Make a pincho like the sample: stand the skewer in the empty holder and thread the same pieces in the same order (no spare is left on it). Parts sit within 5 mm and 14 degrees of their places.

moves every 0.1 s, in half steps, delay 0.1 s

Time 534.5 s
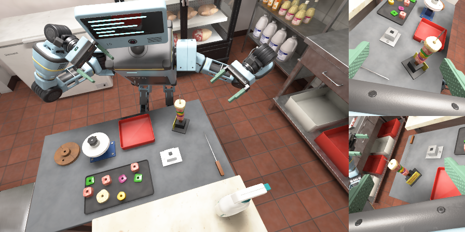C554 R420610389575545451434542437110e333646401 L538637378422549461451491587110e586676439

hold
R500496500 L500496500
R500486502e495482508 L500484502e503480508
R500472502e491466511 L500470502e505464514
R500458504498500500500e493456513 L500458502498500500500e505452514
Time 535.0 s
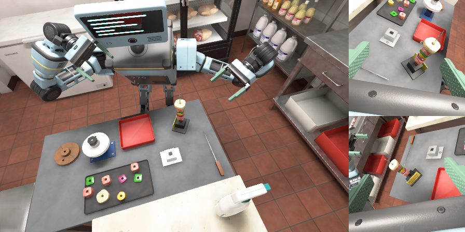C554 R420607389575545451434541437110e333642403 L538633378422549461451491587110e587671440

R500450502e495450512 L500452500e507444515
R500444500e497444510 L500446500e509436515
R500450500e499450508 L500450500e505444510
R500454500e499454508 L500452502e503448508
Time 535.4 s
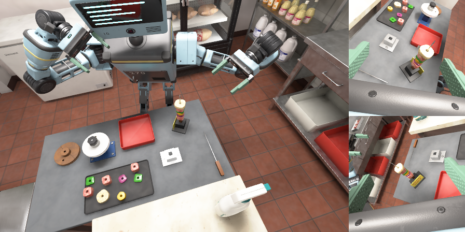C554 R420595390575544451434541437110e332631405 L538622378422548461451492587110e588658443

R500458500e497456510 L500456500e501452508
R500454502e497454510 L500454500e503450508
R500460502e497460510 L500460500e501456508
R500462500e497460510 L500462500e501456508
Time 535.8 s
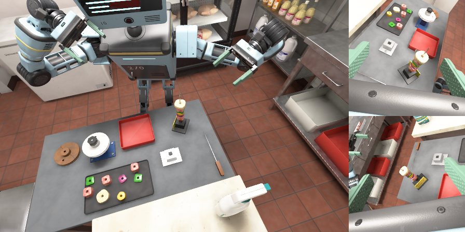C554 R420586390575544451434541437110e332622407 L538612378422548461451492587110e589648445

R500460498e497458512 L500460500e501456508
R500462500e497462512 L500462500e501458508
R500462500e497462512 L500462500e501456510
R500468498e495466516 L500468498e499460510
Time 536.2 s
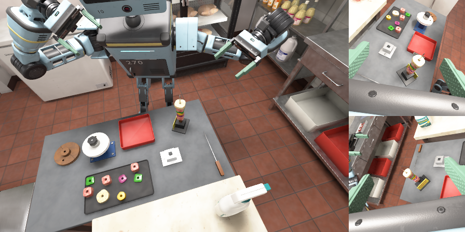C554 R420577390575544451434541437110e331613409 L538604378422548461451492587110e589638447

R500482496e490476517 L500482496e497472508
R501498494502500500500 L500498496502500500500e499488508
L500504498e500496502
L500500500
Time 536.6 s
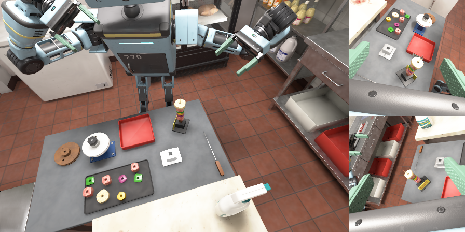C554 R420576389575545451434542437110e330610412 L538602378422549461451491587110e589634448

R500496502
hold
B500500501
B501504508
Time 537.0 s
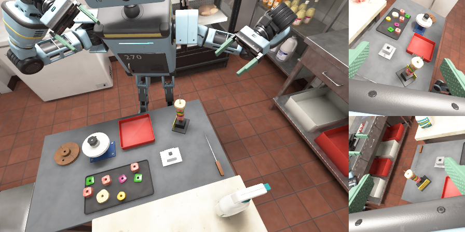C554 R420575389575545451434542437110e330610411 L538602378422549461451491587110e589634448

B502511521
B503518536
B504524549
B505529558
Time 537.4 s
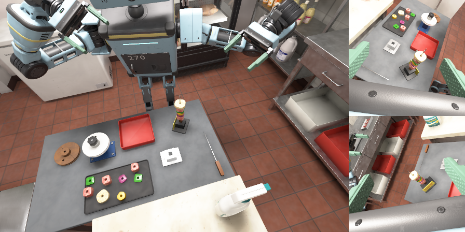C554 R436575385580545459441542431110e344610399 L555602386426549453443491582110e599634461

B505533564
B505534566
B504532565
B504529559
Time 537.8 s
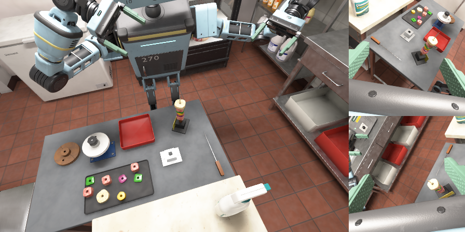C554 R471575382586545475456542421110e378610378 L587602406437548440428491569110e615634489

B504525551
B503519539
B502512525
B501505511
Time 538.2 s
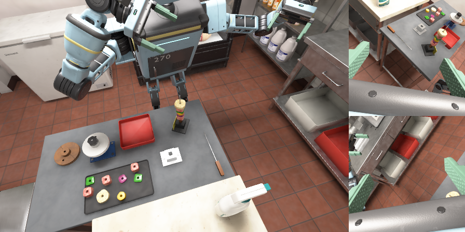C554 R493575385588545486466542416110e400610368 L605602423444548432420491559110e622634507

hold
hold
hold
hold
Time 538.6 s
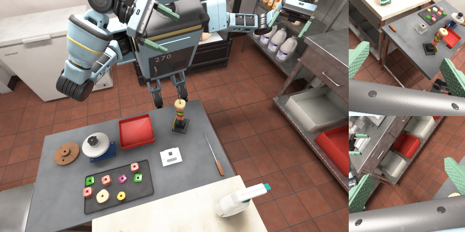C554 R492575385588545486466542416110e400610368 L604602423445549432420491559110e622634508

hold
hold
hold
L487514483506510494460
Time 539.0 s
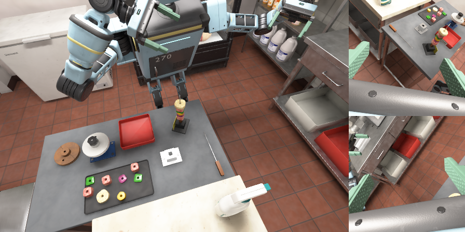C554 R492575385588545486466542416110e401610368 L604602423445549432420491559110e622634508

L476530470510518490460
L476530468510518490460
L482526474509514492460e506474481
L485522478507514492460
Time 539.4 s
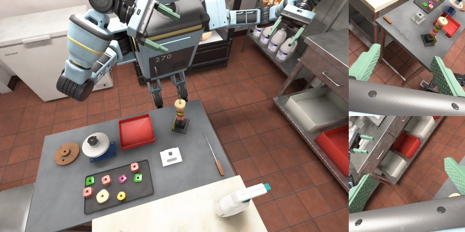C554 R492575385588545486466542416110e401610368 L600608417441558443427492568064e623624507

L482526474508516491466
L476534466510520487500
L469540457510524483500
L466544454512528479500
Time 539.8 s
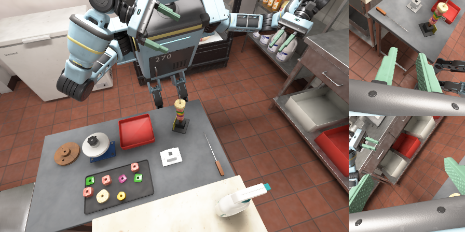C554 R492575385588545486466542416110e401610368 L595615410439567457438493578030e624630491

L467546452510528478500
L468546455508528477500e489498425
L470544456506528478500e491484442
L471542454504530477500e491474447
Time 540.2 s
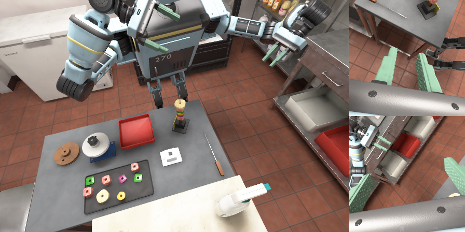C554 R492575385588545486466542416110e401610368 L588625400444579475455497589030e622630474

L471542454503530479500e489474450
L471544454501528478500e486480448
L472542452499528477500e483482449
L474542453497528477500e481484448
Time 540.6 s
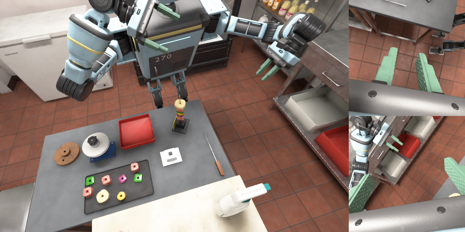C554 R492575385588545486466542416110e401610368 L581635390454588488476501597030e618625462

L474540453496528479500e478490449
L474542453494528478500
L472540452494528478500e475492451
L472538452491530479500e476486457
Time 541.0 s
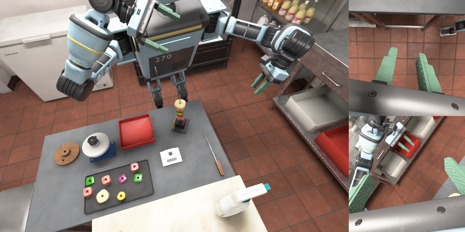C554 R492575385588545486466542416110e401610368 L576644380466594493499507600030e613623451

L475538451490530481500e473492457
L475538451490528481500
L475540451487528481500
L474538453487530481500
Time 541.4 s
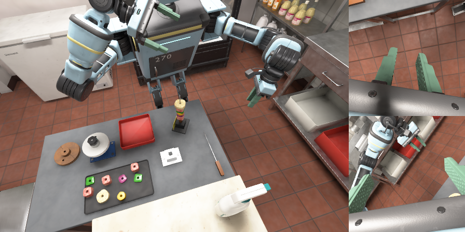C554 R492575385588545486466542416110e401610368 L570652369479597492522513597030e607623442

L474538453487530483500
L473536450486528485500
L473538450486528485500
L473536450483530486500
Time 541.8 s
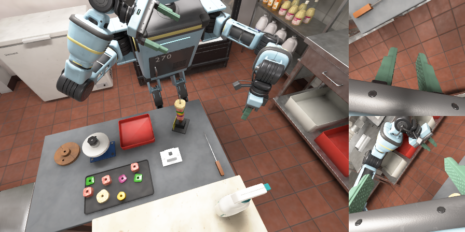C554 R492575385588545486466542416110e401610368 L564660358488598486545518587030e600624435

L473536450482530487500
L473536450482530487500
L473534450482530487500
L472534452483530490500
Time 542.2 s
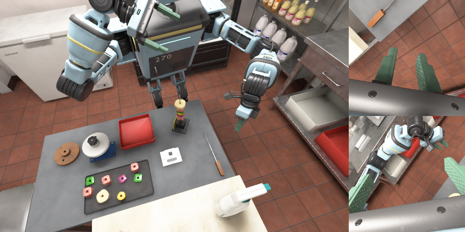C554 R492575385588545486466542416110e401610368 L558668347493597475566523572030e595627430

L472534452482530492500
L470534451481530494500
L470532451481530494500
L471534454481530494500
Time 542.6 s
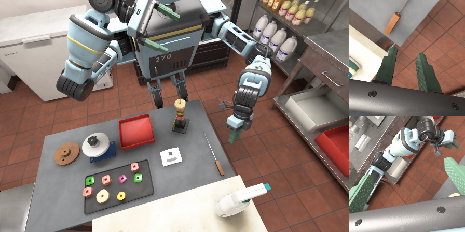C554 R492575385588545486466542416110e401610368 L552676337491593464582527551030e589631426

L469536453480530495500
L468542455480530495500
L466548458483528497500
L473548471488518500500
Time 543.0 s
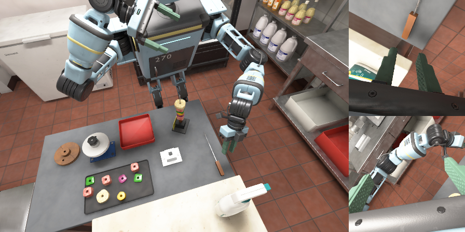C554 R492575385588545486466542416110e401610368 L545685327485588454591530527030e583637423

L481542485
L491524495497502501500
L498508499
hold
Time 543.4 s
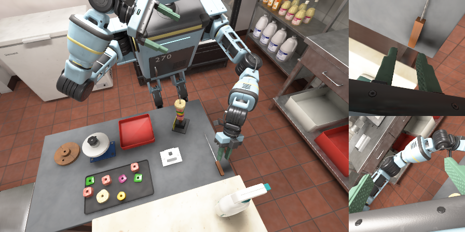C554 R492575385588545486466542416110e401610368 L543691325483586452592531523030e581640423

hold
L502522497500498500500
L503546490
L501566487501496498500
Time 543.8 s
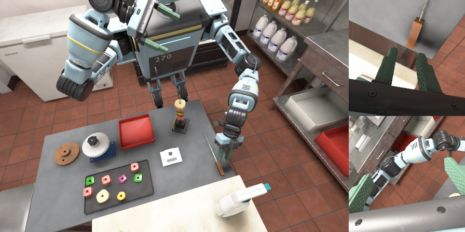C554 R492575385588545486466542416110e401610368 L543696324483586452592531524030e579642422

L497570485
L493558487
L493538492
L496518495
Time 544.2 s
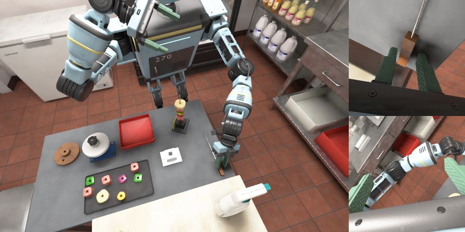C554 R492575385588545486466542416110e401610368 L542708321485586452592530525030e571646421

L498508499500500500491
L500508500
hold
L498506499499500502478
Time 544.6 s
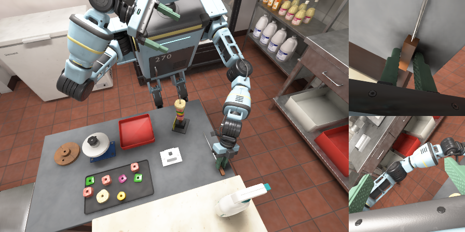C554 R492575385588545486466542416110e401610368 L542708322485586452592530525022e571647421

hold
L499508502
hold
hold
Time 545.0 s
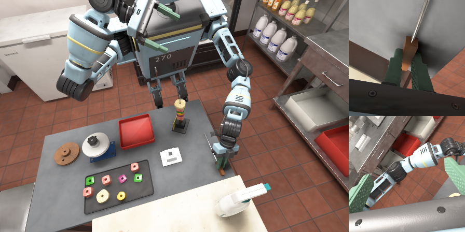C554 R492575385588545486466542416110e401610368 L542708321484586451592531525015e571647421

hold
L499478502508500502500
L497448505517498507500
L492426507525494509500
L485432514531490510500
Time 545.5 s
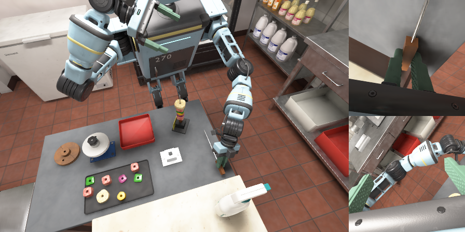C554 R492575385588545486466542416110e401610368 L541701322482589458590532529015e570641418

L476448519530486512500
L472468521528480511500
L469482522529476510500
L465488522527474509500
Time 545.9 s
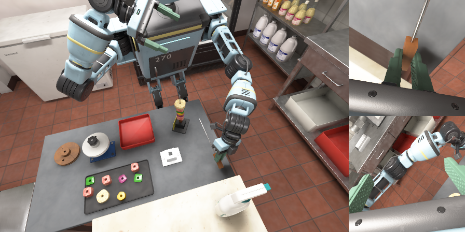C554 R492575385588545486466542416110e401610368 L536691326478595476583531547015e562634414

L463494521525474509500
L462496522525474512500
L464498523524474514500
L462498522523474513500
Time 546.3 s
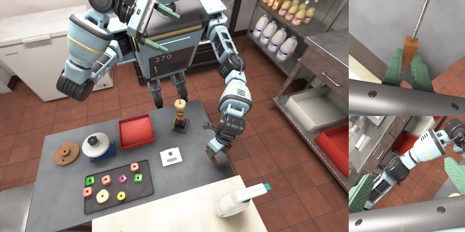C554 R492575385588545486466542416110e401610368 L528690331474596490569526568015e555632412

L460498521522474515500
L459496523522474517500
L460496521522474517500
L460494521521476519500
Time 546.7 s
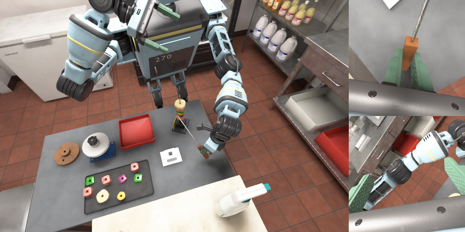C554 R492575385588545486466542416110e401610368 L520689335464593500551520584015e551633411

L458494522518476521500
L459494520518474521500
L459494520517474523500
L457492519516476525500
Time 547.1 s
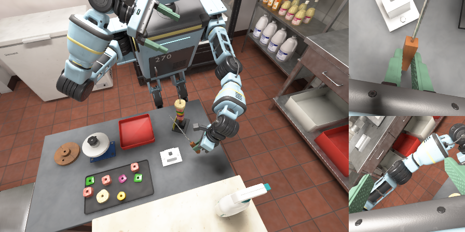C554 R492575385588545486466542416110e401610368 L510688340450586504531514594015e555638413

L458494518513476526500
L456492517513476526500
L458492518510476526500
L458492518509476528500
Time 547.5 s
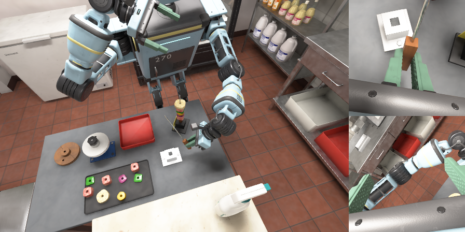C554 R492575385588545486466542416110e401610368 L501686344434575501511508599015e561647417

L458492518507476529500
L457492515507476529500
L457490515504476530500
L457490515501476531500e508560539
